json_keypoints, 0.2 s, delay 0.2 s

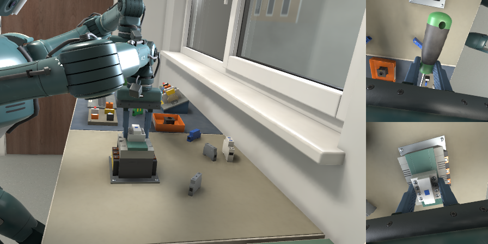R 417 -38 108, 1 0 -100, -100 -8 -1, 43. L 382 155 217, 0 1 -100, -100 -1 0, 26. Base. Camera 377 -850 402, 19 94 -29, 98 -16 12
{"right": {"points": [416.2, -38.1, 228.4, 448.2, -35.4, 108.5, 385.7, -40.6, 108.2]}, "left": {"points": [382.0, 154.7, 337.3, 358.4, 155.2, 217.3, 404.6, 155.5, 217.2]}, "base": [0.0, 0.0, 0.000]}

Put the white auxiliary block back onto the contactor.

{"right": {"points": [416.3, -38.7, 209.3, 442.7, -36.6, 89.3, 389.9, -41.0, 89.3]}, "left": {"points": [383.4, 154.8, 336.9, 372.2, 155.4, 216.9, 393.2, 155.6, 216.8]}}
